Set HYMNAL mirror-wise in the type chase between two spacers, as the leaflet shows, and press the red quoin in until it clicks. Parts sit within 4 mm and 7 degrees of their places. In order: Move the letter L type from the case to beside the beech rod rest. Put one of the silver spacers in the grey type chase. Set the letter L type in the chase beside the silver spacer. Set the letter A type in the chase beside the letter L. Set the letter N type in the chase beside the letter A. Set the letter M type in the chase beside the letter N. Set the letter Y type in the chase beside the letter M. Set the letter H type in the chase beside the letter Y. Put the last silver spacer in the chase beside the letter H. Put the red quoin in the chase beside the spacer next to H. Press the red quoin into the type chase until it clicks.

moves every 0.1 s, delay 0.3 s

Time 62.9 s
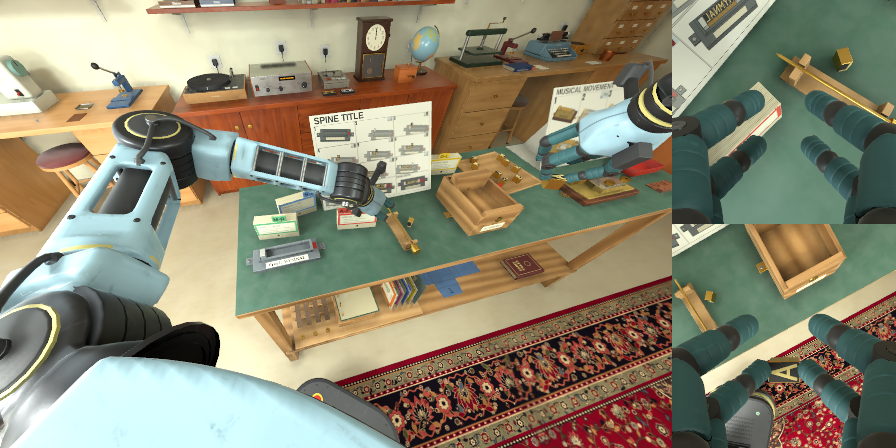C550 R600558334511588546597500476032t519476631i519524631m481518631r481483631e614526236 L536612365538576553580501440026t519521631i519479631m481479631r481521631e442548327 E524549

L552527513505488497500
L534526508504492498500
L518521504
L506514501502498499500
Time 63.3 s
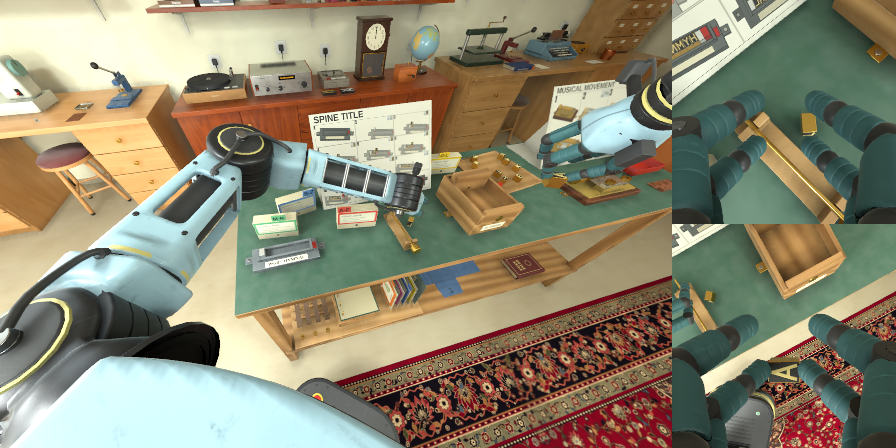C550 R600558334511588546597500476032t519476631i519524631m481518631r481483631e613526236 L557618371531571563589501455026t519521631i519479631m481479631r481521631e468555325 E524549

hold
hold
hold
hold
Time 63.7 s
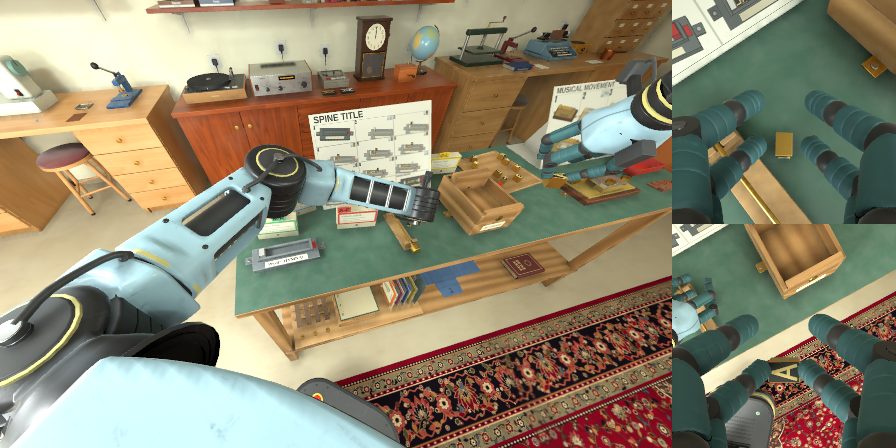C550 R600558334511588546597500476032t519476631i519524631m481518631r481483631e613526236 L562623372529570566591501459026t519521631i519479631m481479631r481521631e475560322 E524549

hold
hold
hold
L498501500
L497501500
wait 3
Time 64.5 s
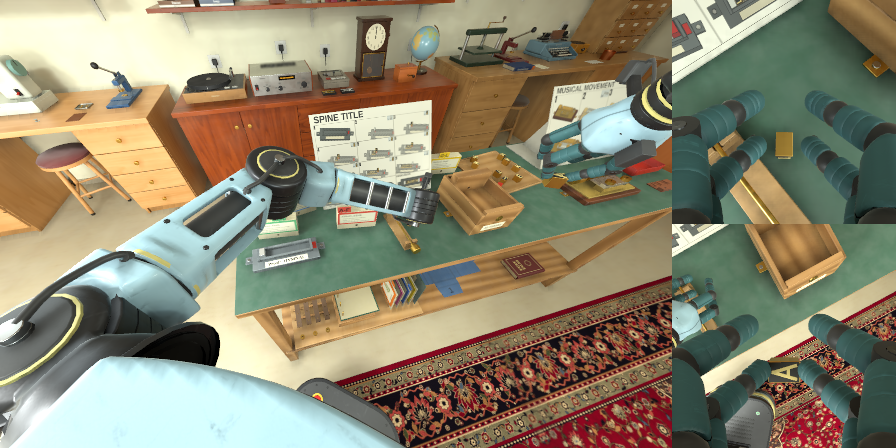C550 R600558334511588546597500476032t519476631i519524631m481518631r481483631e613526236 L562623372529569566591501459026t519521631i519479631m481479631r481521631e475560322 E524549

hold
L499505498500501500500
L499510497500502499500
L499517497500503499500
L499520497
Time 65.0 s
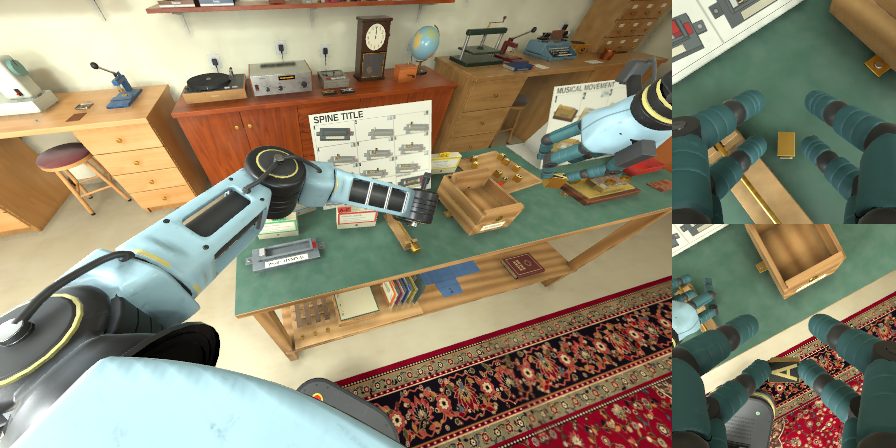C550 R600558334511588546597500476032t519476631i519524631m481518631r481483631e613526236 L562624372529569566591501459026t519521631i519479631m481479631r481521631e475560322 E524549

L499519498
L499515498500501500500
L499509499
hold
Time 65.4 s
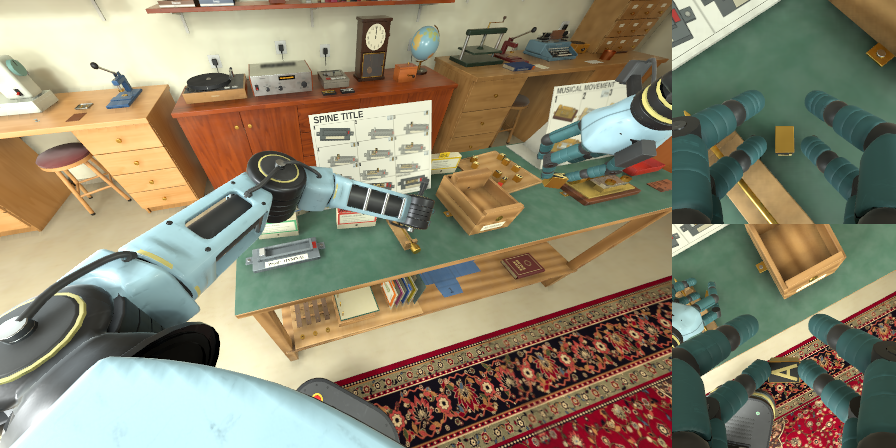C550 R600558334511588546597500476032t519476631i519524631m481518631r481483631e613526236 L562629371531569565590500457026t519521631i519479631m481479631r481521631e475563322 E524549

hold
hold
hold
Lm500510499r500490499
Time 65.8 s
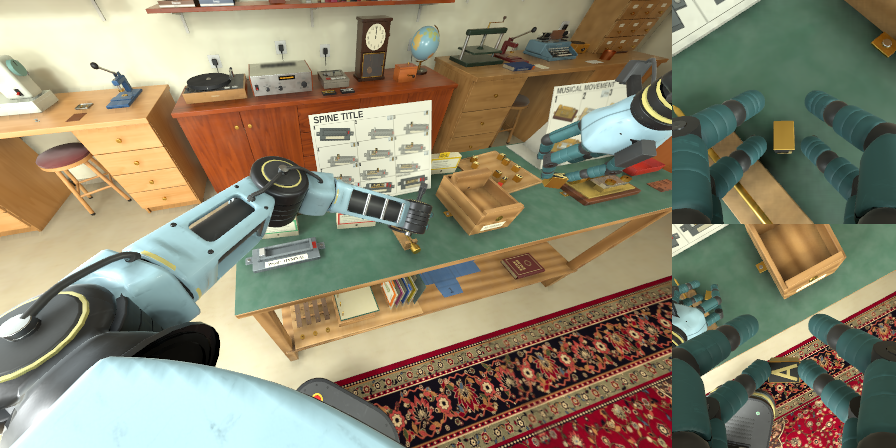C550 R600558334511588546597500476032t519476631i519524631m481518631r481483631e613526236 L562631371532569565590500456026t519521631i519479631m481479631r481521631e475564321 E524549

Lm500515495r500485495
Lm500515495r500485495
Lm500514494r500486494
Lm500514494r500486494
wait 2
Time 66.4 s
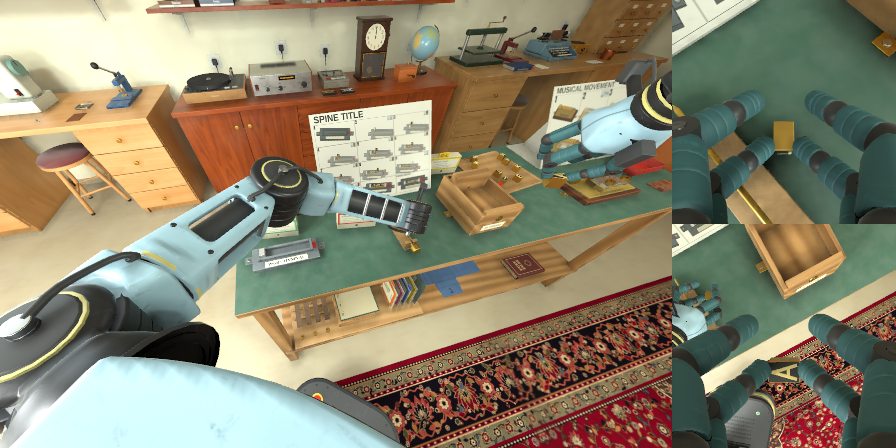C550 R600558334511588546597500476032t519476631i519524631m481518631r481483631e613526236 L562632371531569565590500456026t519521631i519479631m481486630r481514630e475564321 E524549

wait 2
L499493499
L498486498499500500500
L494477495495500502500
L488473490489499505500
L477477482478499510500
L467485474469499515500
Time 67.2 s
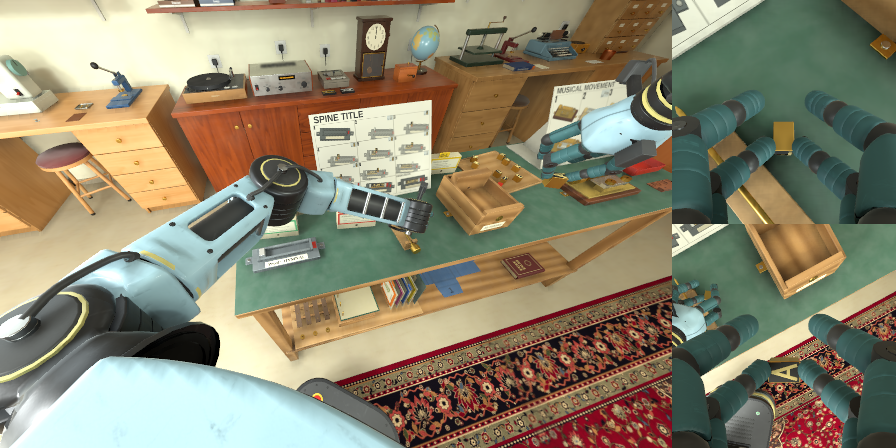C550 R600558334511588546597500476032t519476631i519524631m481518631r481483631e613526236 L562629371531570564590500456026t519521631i519479631m481486630r481514630e474562322 E524549

L460495466461499518500
L456501461457499520500
L455505459455499520500
L455507459455499520500
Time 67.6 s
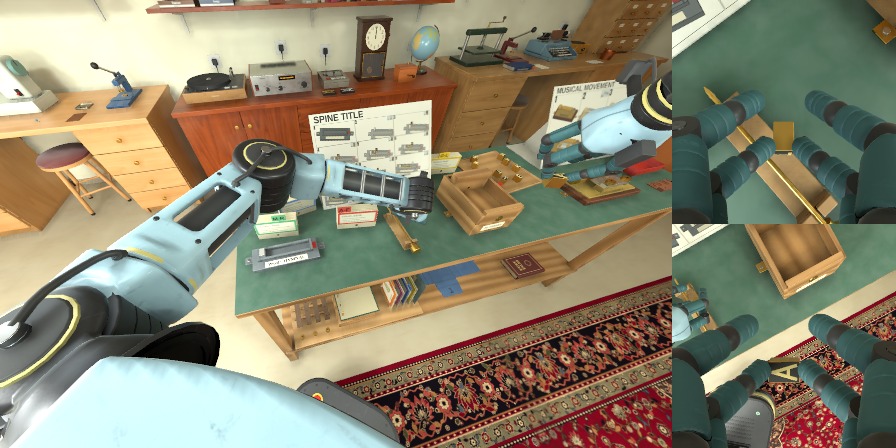C550 R600558334511588546597500476032t519476631i519524631m481518631r481483631e613526236 L554623365522585547590500457026t519521631i519479631m481486630r481514630e469556325 E524549

L460513463460499518500
L468518469467499514500
L478520478478499510500
L487519487
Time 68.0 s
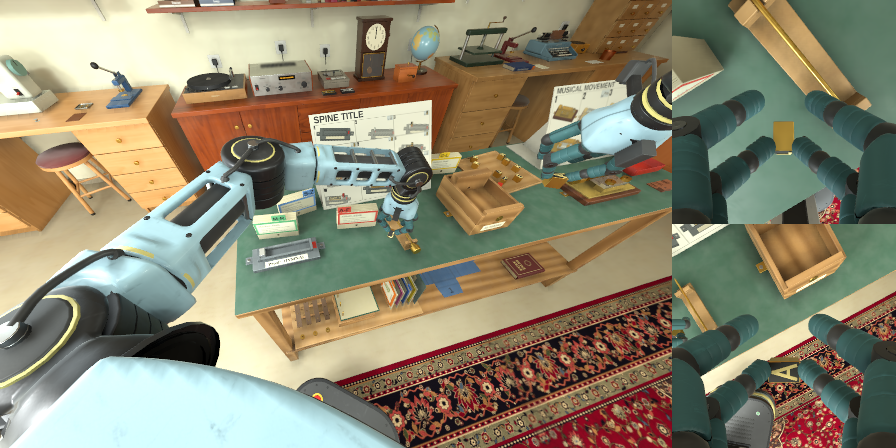C550 R600558334511588546597500476032t519476631i519524631m481518631r481483631e613526236 L540625352501600503591500459026t519521631i519479631m481486630r481514630e468558325 E524549

L494516493494500503500
L496513497
L498509499
L499506500
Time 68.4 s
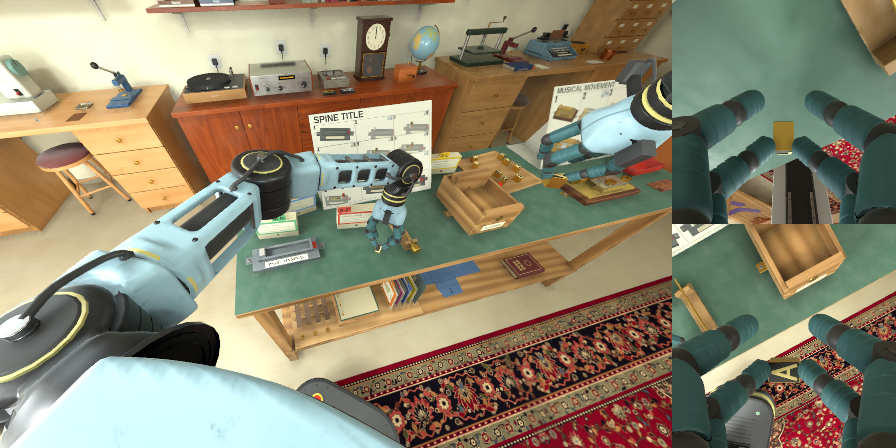C550 R600558334511588546597500476032t519476631i519524631m481518631r481483631e613526236 L533631345491597479591500459026t519521631i519479631m481486630r481514630e471563323 E524549

L500505500
L500504501
L500504503
L500504504
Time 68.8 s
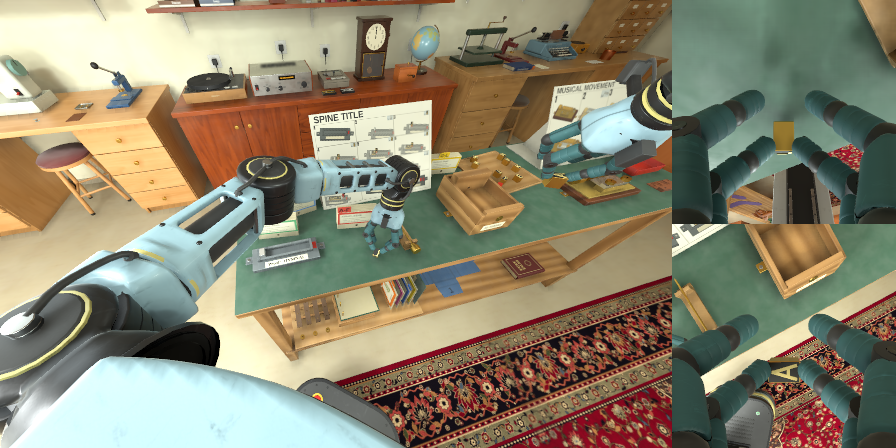C550 R600558334511588546597500476032t519476631i519524631m481518631r481483631e613526236 L533633345490597477591500459026t519521631i519479631m481486630r481514630e472564323 E524549

hold
hold
hold
hold
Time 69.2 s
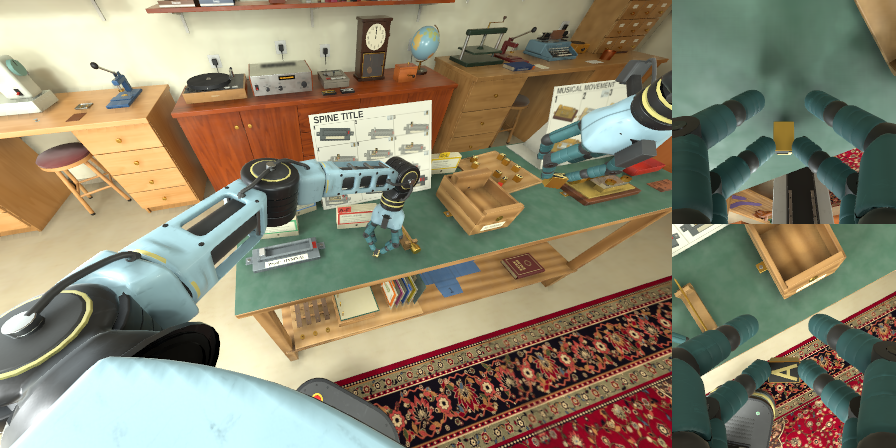C550 R600558334511588546597500476032t519476631i519524631m481518631r481483631e613526236 L533635346490597477591500459026t519521631i519479631m481486629r481514630e473565322 E524549

Lm500492500r500508500
Lm500493499r500507499
Lm500494498r500506498
Lm500495500r500506500
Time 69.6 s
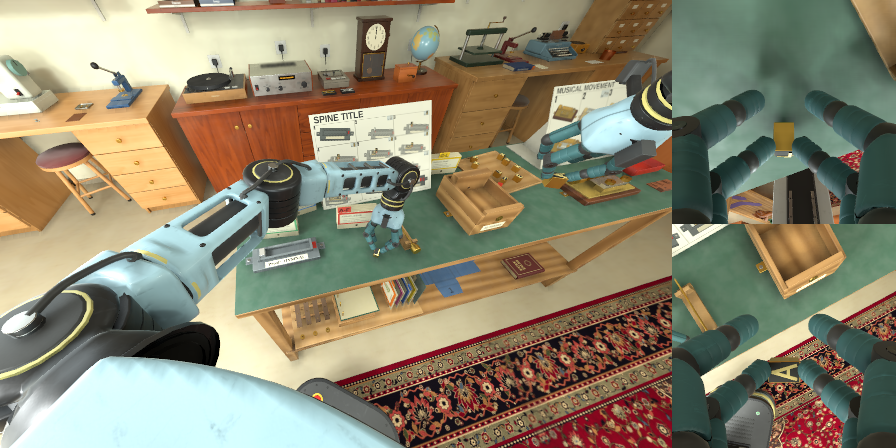C550 R600558334511588546597500476032t519476631i519524631m481518631r481483631e613526236 L533635346490597477591500459026t519521631i519479631m481486629r481514629e474565322 E524549

Lm500498501r500502501
Lm500500502r500500502
Lm500501502
Lr500498502
Lr500499501
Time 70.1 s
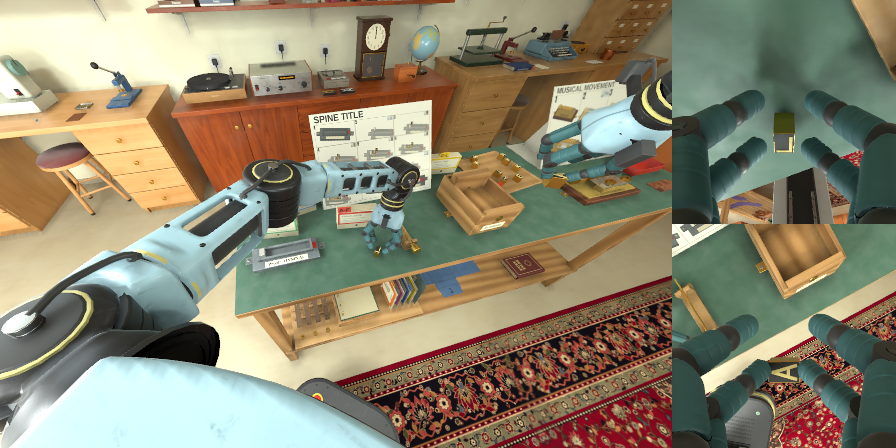C550 R600558334511588546597500476032t519476631i519524631m481518631r481483631e613526236 L533635346490597477591500459026t519521631i519479631m481480630r481520630e474565322 E524549

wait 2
R502508498500505500500 L499494499t500503500i500497500m500496500r500504500
R505518496500512500500 L499486499501501499500
R511534494500523500500 L499478498503505498500i500497500
R516548491500533500500 L498475496505512497500
R520558489500541500500e500506509 L497480494508522495500
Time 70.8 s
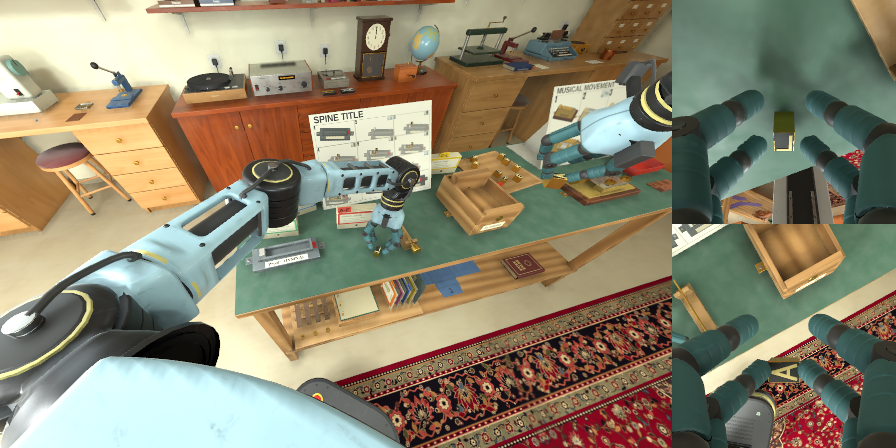C550 R601560333513588545596500472032t519476631i519524631m481518631r481483631e614527236 L533633346490597477591500459029t519523631i519478631m481478631r481522631e473564322 E524549

R521560488500546500500 L498489493511530492500
R517551489500548500500 L499495492513537489500
R513538491500549500500 L500498491513540487500
R507522492500549499500 L500497492512542485500
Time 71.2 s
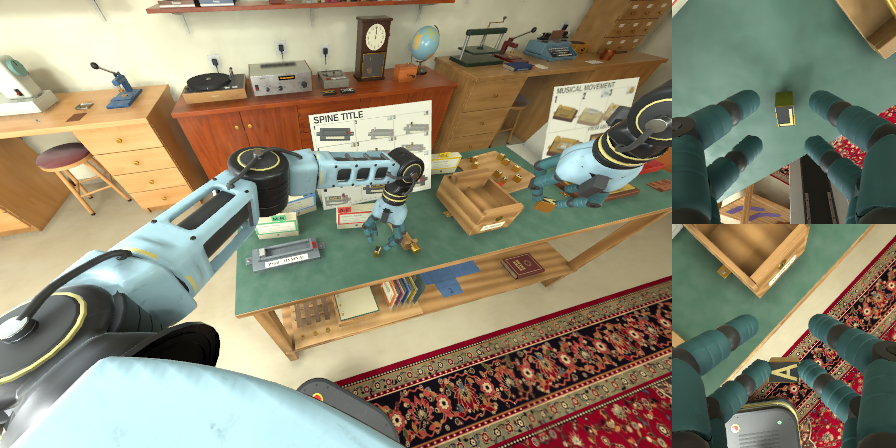C550 R607577331529588536577500436032t519476631i519524631m481518631r481483631e614530237 L533627345491599487582500442032t519524631i519476631m481476631r481524631e467560325 E524549

R504510494500550499500 L500497492511542483500
R500503495500549499500 L499497492508542481500
R499500495500549499500 L498497492506542481500
R498500495500548500500 L497498493504543480500
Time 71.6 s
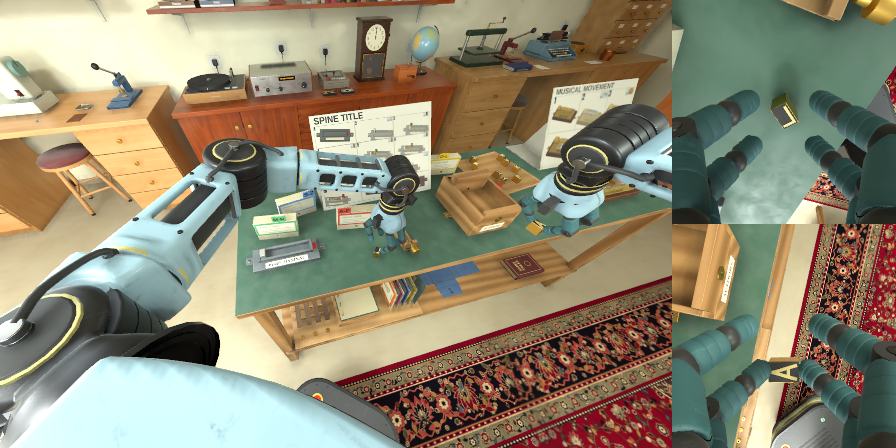C550 R612587327544589516533500406032t519476631i519524631m481518631r481483631e610531246 L534627343505600503548500412032t519524631i519476631m481476631r481524631e457558327 E524549

R498500495500545500500 L496498494502542480500
R498500496500536500500 L496499494499541480500
R498500497500527499500 L496498495497539482500
L496499497497532485500
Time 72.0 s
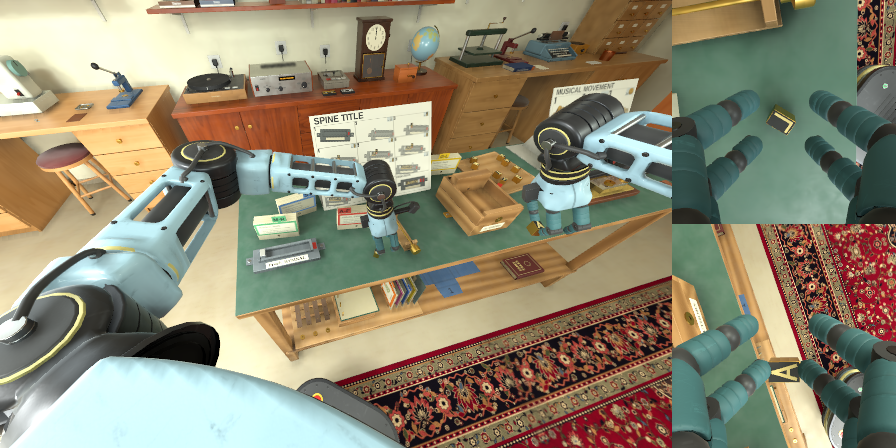C550 R612587326545589491480500402032t519476631i519524631m481518631r481483631e603533256 L534626341528596501502500400032t519524631i519476631m481476631r481524631e444560327 E524549

R499500498500508500500 L497500498497524489500
R500500498500502500500 L498500499498514493500
R500500498
hold
